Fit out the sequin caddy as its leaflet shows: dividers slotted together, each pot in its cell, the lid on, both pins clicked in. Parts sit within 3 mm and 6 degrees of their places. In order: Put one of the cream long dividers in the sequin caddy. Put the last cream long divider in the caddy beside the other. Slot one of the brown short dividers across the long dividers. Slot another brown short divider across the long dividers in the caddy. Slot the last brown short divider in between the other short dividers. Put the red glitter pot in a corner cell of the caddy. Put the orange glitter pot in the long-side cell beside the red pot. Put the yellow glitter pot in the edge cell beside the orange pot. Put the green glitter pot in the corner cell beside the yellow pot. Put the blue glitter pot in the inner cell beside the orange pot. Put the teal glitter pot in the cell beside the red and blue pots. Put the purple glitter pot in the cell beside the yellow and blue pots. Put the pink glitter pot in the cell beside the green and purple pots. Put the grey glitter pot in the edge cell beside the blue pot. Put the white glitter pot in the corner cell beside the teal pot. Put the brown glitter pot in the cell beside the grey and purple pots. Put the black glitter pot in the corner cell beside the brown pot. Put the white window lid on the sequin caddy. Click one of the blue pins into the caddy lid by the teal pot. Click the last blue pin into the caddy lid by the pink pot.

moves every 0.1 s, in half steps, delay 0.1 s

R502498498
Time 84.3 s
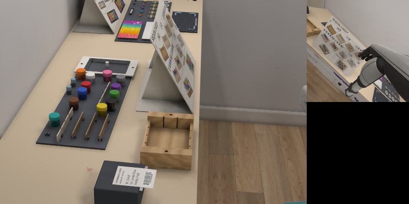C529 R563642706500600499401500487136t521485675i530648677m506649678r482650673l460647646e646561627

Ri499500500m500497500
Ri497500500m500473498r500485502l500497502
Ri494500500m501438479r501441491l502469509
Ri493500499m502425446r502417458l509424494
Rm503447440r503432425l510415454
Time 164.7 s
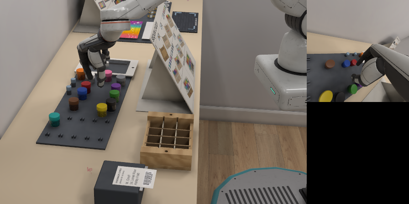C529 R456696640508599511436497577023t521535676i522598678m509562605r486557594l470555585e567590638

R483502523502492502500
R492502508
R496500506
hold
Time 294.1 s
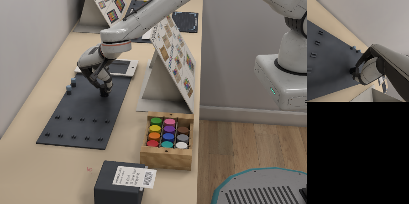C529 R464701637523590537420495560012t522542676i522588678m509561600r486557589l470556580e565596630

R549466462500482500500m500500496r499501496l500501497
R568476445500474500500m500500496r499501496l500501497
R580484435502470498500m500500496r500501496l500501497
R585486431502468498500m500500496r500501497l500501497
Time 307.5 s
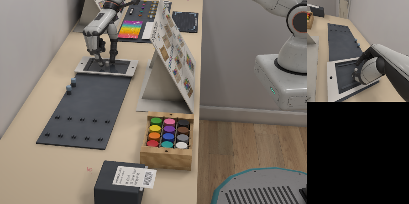C529 R463706699518595476428496431014t522542676i525595678m506561605r486557594l470556584e560615696

Rt500503500i500496499m499501500
Rt499503500i500496499
Rt499503500i500497500
Rt499503500
R502498500t500504500i501498500m499500501
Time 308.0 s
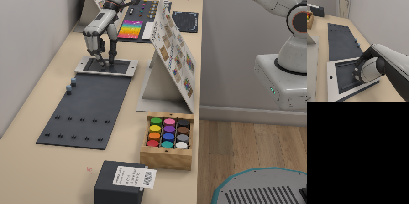C529 R463706699518595476428496431007t521547676i525590678m505562605r486557594l470556584e560615696

Rt500504500i501496500
R502496500t500504500i501496500m499500501
R502486498t500504500i501496500
R502474496t500498500i501495500m499501500
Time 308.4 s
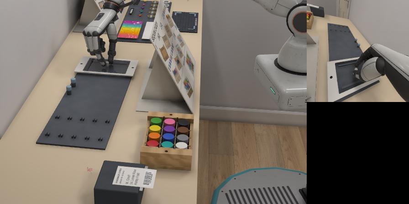C529 R463706699518595476428496431001t521551677i527587679m505561605r486557594l470556584e560616696

R499460482500496504500
R497452464500490506500t500497500i501495500
R495456434502484510500i501495500
R493464410503476516500i500495500m499500500
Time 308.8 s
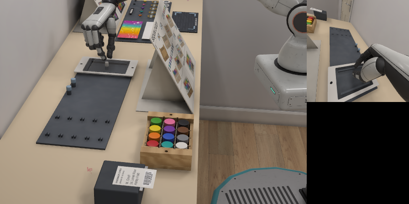C529 R462698693516596477432494427001t521549677i529581679m504562605r486557594l470556584e560611694

R490468394501472518500i500495500
R490472392501472518500i500495500
R490472390499472518500t500503500i500498499
R490472390497472520500t500508498i500494497m501500498r500500498l500500499
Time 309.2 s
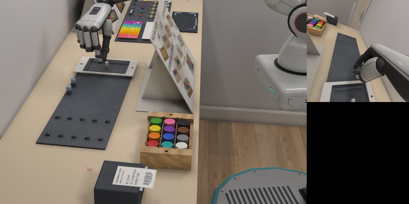C529 R459692671507598481449487415000t521549677i529575679m503562605r486557594l470556584e560603684

R490472392495474518500t500505500i500499500m501500500r500501500l500500501
R494474394495474516500t500504500i499500501m500500501r500500501l500500501
R504478396495470514500r500500501
R520484401496470508500t500504500i499499500
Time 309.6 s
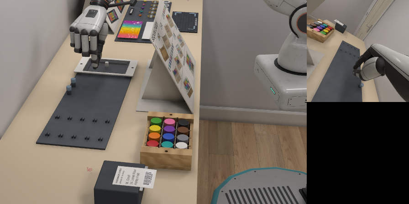C529 R456686648498598479470479407000t521555676i528574679m504562605r486557594l470556585e559599675

R540492408500468498500t500502499i499498499
R559498412502466492500t501507498i501492497m500500497r500500497l500500498
R569502413504464490500t501507498i501491497m500499495r500500496l501501496
R573502413506464488500t501503499i500496499r500500496
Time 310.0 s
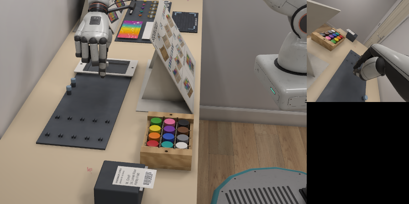C529 R466685627503598480494480402000t521557676i528573678m503562604r486557592l469556584e559598666

R573502413506464488500t500503499i499497499m500500495r500500496l501501496
R573504413508464488500t500503499m500500496r500500496l500500497
R573504415508464488500m500501497r500501497l500500497
R575502413508464488500
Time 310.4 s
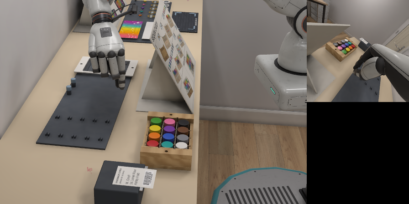C529 R482686609515598488519485403000t521556676i528573678m503562598r486557587l470557579e559597655

R575502411510464490500t501503499
R573502411510464492500i500497499
R575504411510464492500
R575504413512464492500
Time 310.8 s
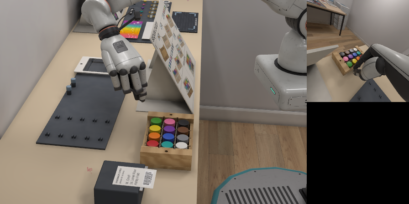C529 R498687590522598500544490411000t521556676i528573678m504562597r486558586l470557578e560597642

R575504413512464492500
R573506417512468494500
R561510432510474496500
R546514450506480496500
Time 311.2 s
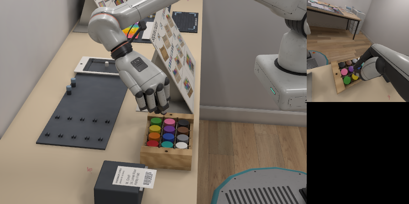C529 R513688572524596514565495424000t521556676i528573678m504562597r486558586l470557578e563601627

R525514473504488498500
R510510492t500502499
R504506500
Ri500498499
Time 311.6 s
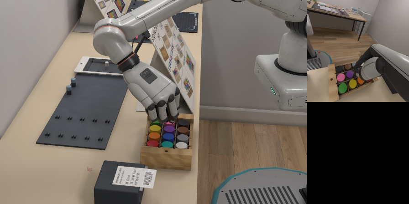C529 R518691567524595519571497430000t521556676i528572678m504562597r486558586l470557578e564604621

R502500502i500498499
hold
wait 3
R500498506
hold
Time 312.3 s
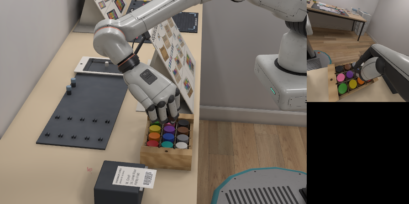C529 R518691567524595519571496429000t521556676i528573678m504562597r486558586l470557578e564604621

R502498506t501503499
hold
hold
Ri500497499
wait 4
R502484502
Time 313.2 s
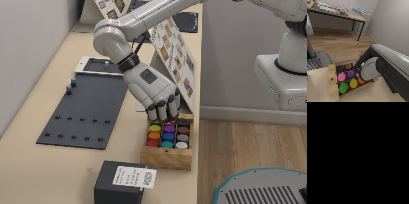C529 R518691567524595519571496429000t521556676i528573678m504562597r486558586l470557578e564604621

R502468502
R500462502
R502466502
R502478502
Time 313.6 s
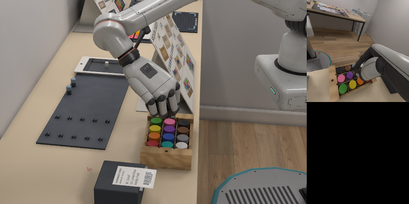C529 R518686567524595518571496429000t521556676i528573678m504562597r486558586l470557578e565602622

hold
hold
hold
hold
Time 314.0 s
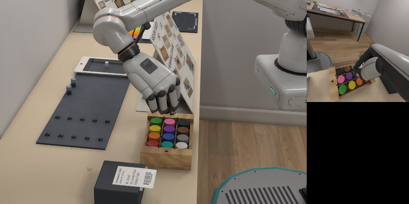C529 R518684567524595518571496429000t521556676i528573678m504562597r486558586l470557578e565601622

Ri501497499
Rt500495502i499508502m499499504r499500501
Rt499475504i499534505m499501529r500494514l502496506
Rt499447503i501548504m498527563r498508556l503496536
Rt501448500i505559498m499572570r494552582l498525568
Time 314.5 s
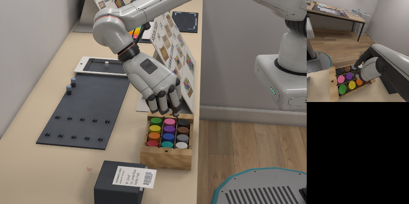C529 R518684567524595519571496429016t520540679i529593682m503561618r486553597l471553583e565602622

Rt502460496i504537496m497575546r496596563l489576563
Rt501478496i502525495m497554514l486586529
Rt500486497i500511497m501524501l495554500
Rm501510499r501511498l500521493
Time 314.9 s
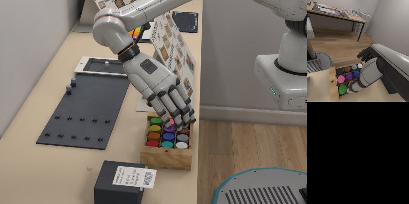C529 R518684567524595519571496429134t522488676i532645678m502643679r482644674l460632653e565602622

Ri499502499l501511494
Ri498500500m501500499
Ri497501500m501481499r500491501l499505498
Ri494503499m502443484r500454496l501479507
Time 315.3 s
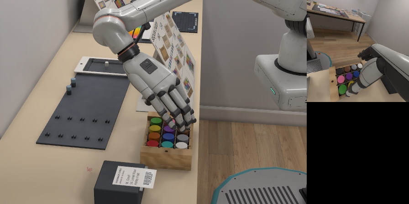C529 R518684567524595519571496429136t521484675i531647678m503647678r482650673l461643648e565602622

Ri493501499m503424452r502415462l507434498
Ri494500499m504441434r503426433l510414461
Rm502474450r502462436l506443433
Rr501492467l503483446
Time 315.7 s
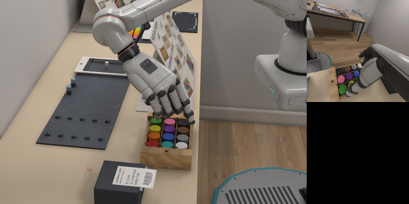C529 R518684567524595519571496429101t521484675i523648676m507564618r485559619l469559625e565602622

Rt500501500i499501500m501499493r501499491l500500479
Rr501500497l501500497
Rr501500497l501500497
R502494504t500509501i500488502r500501494l500501496
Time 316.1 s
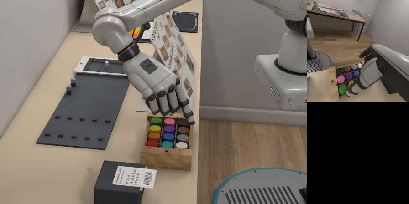C529 R518684567524595518571496429099t521485675i522649676m509562605r486556599l470554589e565602622

R500486506t500515502l500501497
R495480516500504500500t500516501i500490501
R485480537500512498500t500513500i500491500
R476486563500522498500t500511500i500488500
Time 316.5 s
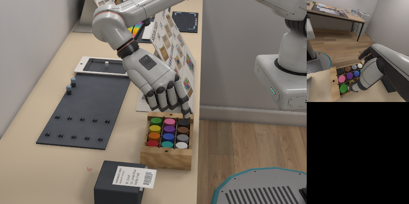C529 R517681569524595518569496428076t522501677i522636678m509562605r486557594l470555585e565600623

R465498587498530500500t500513500i500489500
R460506602498534500500t500513500i500488500
R458512608500536500500t500510500i500488500
R458512606500536502500t500509500i500488500
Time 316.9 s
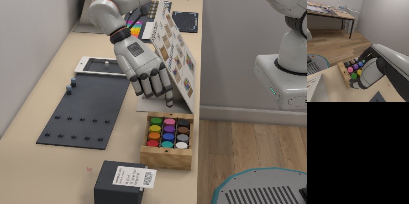C529 R509682588529595511551495414052t522517677i522619678m509562605r486557594l470555585e565594634

R458512608500534502500t500509500i500488500
R458510608500534502500t500509500i500488500
R458512608500536500500t500509500i500488500
R458512606500536500500t500508500i500495500
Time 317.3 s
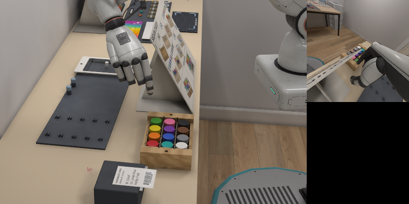C529 R500685611531595503526495403033t522528677i522604678m509561605r486557594l470555585e564591648

R458512606502534502500t500503500i500496500
R458512608502534502500t500499500
R460512608502534502500t500503499i500493499m500500499r500500498l500500499
R460510604500534502500t500501500i500499500m500501500r500500499l501500500
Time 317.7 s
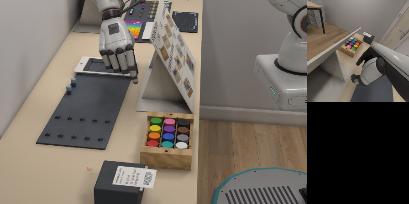C529 R490688633531595495499495400026t522532677i522598678m509561605r486557594l470555585e562592661

R460510604502536502500t500506499i500495499m500500499r500500499l500500499
R460512606502536502500t500501500i499502500m500500501r500500501l500500501
R458512604502534504500m500500501
R458512604502534504500
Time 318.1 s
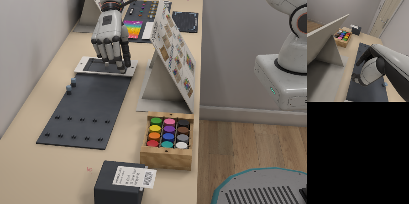C529 R481690656529595487472495404021t522536676i522596678m509561605r486557594l470555585e562596674

R460512604500536502500
R460512606500536502500
R460512606502536502500
R460512600502534504500
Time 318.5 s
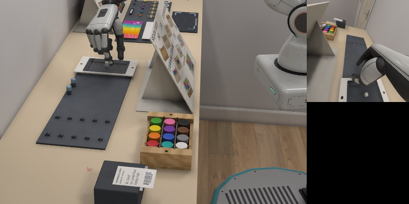C529 R472693678524595479447495415022t522536676i521598678m509562605r486557594l470555585e561602685

R462512594502532504500
R469512577502528502500
R482510547502518502500
R491506520502508504500
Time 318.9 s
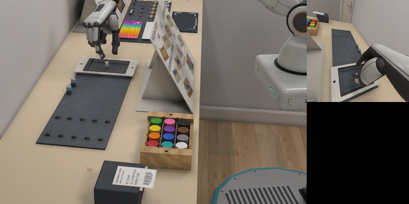C529 R464696697519595475430495429022t522536676i521598678m509562605r486557594l470555585e561611695

R494502508504504504500
R498500504
hold
R502498498500500500500
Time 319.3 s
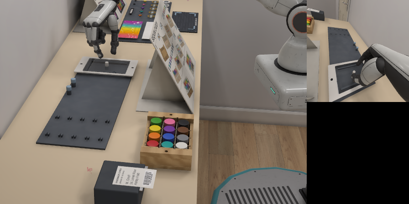C529 R463697699518595475428495431022t522536676i521598678m509562605r486557594l470555585e561612696

hold
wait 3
R502496496
hold
R502498496
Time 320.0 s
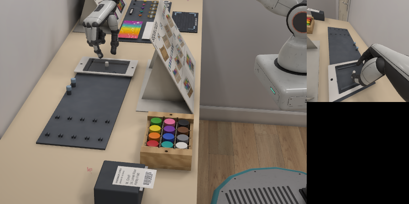C529 R463697699518595475428495431022t522536676i521598678m509562605r486557594l470555585e561612696

hold
hold
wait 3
R502504498t500504500i500496500
R500514496502500500500
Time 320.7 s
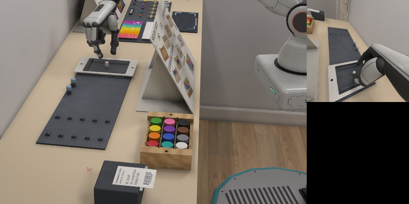C529 R463697699518595475428495431022t522536676i521598678m509562605r486557594l470555585e561612696

R500528496i500495500
R502536496t500503500i500495500
R502532498i500495500
R502520500t500503500i500495500
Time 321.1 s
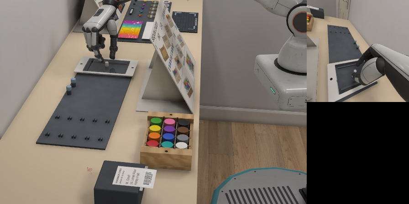C529 R462703698518595476428496431016t522540676i522592678m509562605r486557594l470555585e560614696

R502508500t499503500i500495500
Rt499503500i500495500
Rt500503500i501495500
Rt500503500i501495500
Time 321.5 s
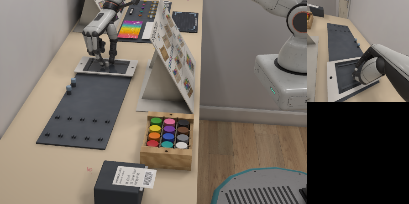C529 R462706699518595476428496431009t521543676i522586678m509562605r486557594l470555585e559616696

R502498498t500504500i501495500
Ri499500500
Rt500504500
R502494500t500504500
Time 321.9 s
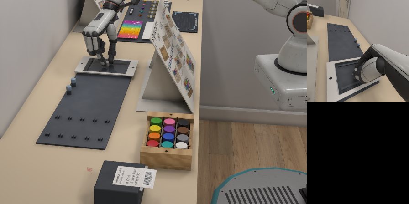C529 R462706698518595476428496431003t522548676i522582678m509562605r486557594l470555585e559616696

R502486500t499500500i500498500
R502474496500498502500t500504499i501492498m500500498r500500498l501500498
R501462482500496504500t501510497i502486496m500499495r500500496l501500496
R499452464500490506500t501514496i502485495r500500496l501501496
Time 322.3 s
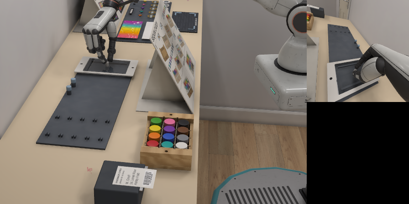C529 R462703698517596476428495430000t521551676i523577677m509562604r486557593l470555584e560614696

R495456434502482510500t499498501i499504502m500500502r500500502l500500502
R491464410503476514500t499499502i499503503m500501504
R490470394501474518500t500500502i500501502
R490470390501472520500t500504501i500496500
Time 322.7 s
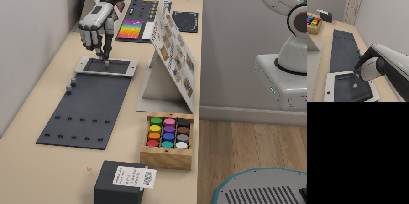C529 R460695683512597479439491421000t521554677i523577679m509562605r486557594l470555585e560606689

R492470390499472520500t500506500
R492472392497472518500t500506498i501493498m500500499r500500499l500500499
R490474392497474518500t501508497i501492497m500500497r500501497l500501497
R492474392495474516500t501503499i501497499m500500496r500500496l501501497
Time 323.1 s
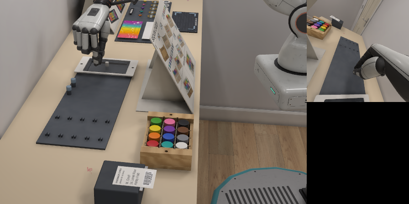C529 R457689659501598481459483410000t521557677i523574679m509562604r486557593l469555584e560600679

R504478396494470512500t501505499i501496499m500500496r500501496l501501497
R520484403496470508500i501496499m500500496r500501497l501500497
R540492406498468500500m500500497r500501497l500500497
R559496410502466494500t500502499i500498499m500500499r500500499l500500499
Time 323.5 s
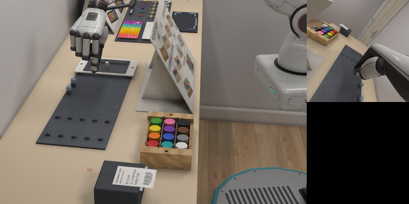C529 R459685637498598479482479404000t521557677i524573678m509562599r486558589l470556580e559599670

R569502413504464490500i500500499m500500502r500500502l500500502
R573502413506464488500t500502499i500502500m500500504r500500504l500499503
R571502415506464488500t500504499m500500505l500499503
R573502415508464488500r499499502l501500502
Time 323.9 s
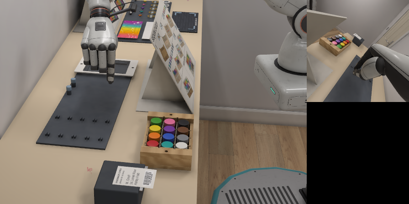C529 R474685618509598483507483402000t521554677i524572678m509562601r486558591l469556582e559597660

R573502415508464488500r499499502
R575502411510464488500t500504499m500500501r500500501l501500501
R575504411510464490500r500500501
R575504411510464490500t500503499l500500501
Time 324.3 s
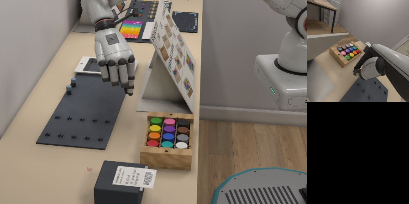C529 R490686599519598494532488406000t521554677i524572678m509562604r486557593l470556583e560597649

R573502413510466492500
R575502411512466492500
R575502413512466494500
R573506415510466494500
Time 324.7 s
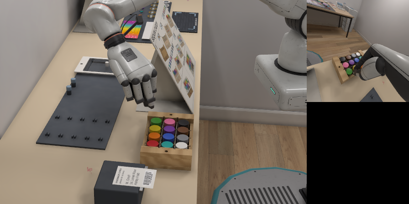C529 R506687580523597507555493417000t521554677i524572678m509562604r486557593l470556584e562598635

R563510429510472496500
R548514448508480496500
R527512473504488498500
R512510492500496498500
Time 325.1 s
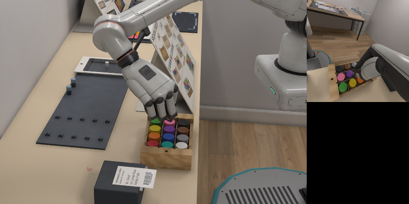C529 R518690567523596518570497429000t521554677i524572678m509562604r486557593l470556584e564603622

R504506500
R502504502i500504501
hold
R500500502
